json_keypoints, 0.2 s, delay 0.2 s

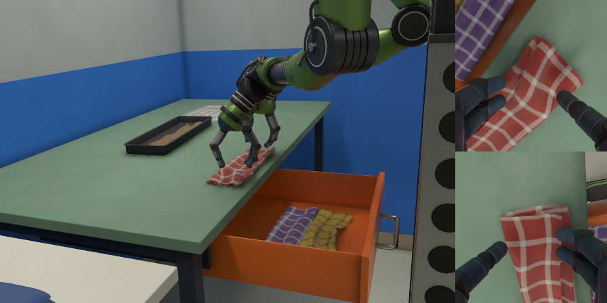R 398 -224 848, 12 -1 -99, -99 9 -12, 52, tips 0 -35 146, 12 34 147, -12 34 147. L 379 11 852, 7 -1 -100, 82 58 5, 54, tips 0 36 145, 12 -35 147, -12 -35 146. Base. Camera -48 1023 1204, 39 -88 -28, -92 -39 -5
{"right": {"points": [383.5, -222.5, 966.7, 433.6, -227.7, 852.1, 362.7, -220.8, 843.2], "thumb": [0.0, -34.8, 145.7], "index": [11.5, 34.3, 146.7], "middle": [-11.5, 34.1, 146.5]}, "left": {"points": [370.9, 11.8, 971.9, 408.9, 32.2, 854.0, 348.8, -10.3, 850.4], "thumb": [0.0, 36.2, 145.3], "index": [11.5, -34.5, 146.7], "middle": [-11.5, -34.6, 146.4]}, "base": [0.0, 0.0, 0.000]}

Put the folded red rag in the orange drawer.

{"right": {"points": [381.3, -219.6, 963.3, 428.1, -223.0, 847.1, 356.5, -217.2, 840.5], "thumb": [0.0, -34.9, 145.7], "index": [11.5, 34.0, 146.8], "middle": [-11.5, 34.0, 146.4]}, "left": {"points": [365.9, 18.5, 966.5, 409.2, 30.6, 849.3, 339.5, 7.5, 844.3], "thumb": [0.0, 35.8, 145.3], "index": [11.5, -34.3, 146.8]}, "base": [0.0, -0.2, 0.000]}
